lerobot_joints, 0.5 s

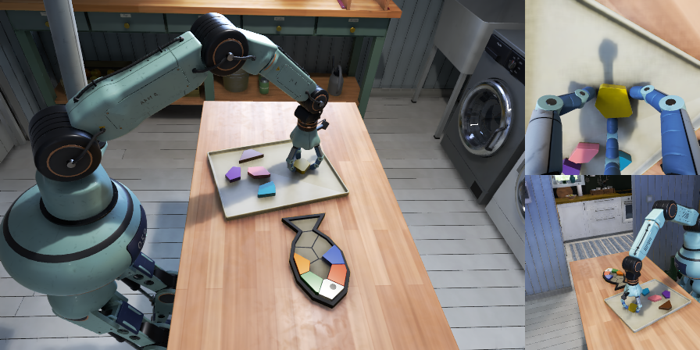R joints -29 55 72 -4 47 111, 526 302 823, 0 0 -100, 18 -98 0, 57, tips 0 -36 147, 32 18 147, -31 18 147. Torso joints 287. Base. Camera 356 -583 1604, 3 73 -69, 100 -2 3
{"j1.pos": -28.7, "j2.pos": 55.0, "j3.pos": 71.6, "j4.pos": -4.5, "j5.pos": 47.4, "j6.pos": 111.5, "grip.pos": 40, "thumb_x.pos": 0.0, "thumb_y.pos": -36.3, "thumb_z.pos": 146.5, "index_x.pos": 32.1, "index_y.pos": 18.4, "index_z.pos": 147.1, "middle_x.pos": -31.5, "middle_y.pos": 17.8, "middle_z.pos": 146.9, "t1.pos": 287.5, "forward.pos": 0.0, "left.pos": 0.0, "turn_left.pos": 0.0}

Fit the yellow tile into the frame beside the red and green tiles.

{"j1.pos": -28.7, "j2.pos": 54.9, "j3.pos": 71.6, "j4.pos": -4.5, "j5.pos": 47.4, "j6.pos": 111.5, "grip.pos": 24, "thumb_x.pos": 0.0, "thumb_y.pos": -27.0, "thumb_z.pos": 144.8, "index_x.pos": 20.8, "index_y.pos": 12.0, "index_z.pos": 144.3, "middle_x.pos": -20.4, "middle_y.pos": 11.5, "middle_z.pos": 144.2, "t1.pos": 287.5, "forward.pos": 0.0, "left.pos": 0.2, "turn_left.pos": 0.0}
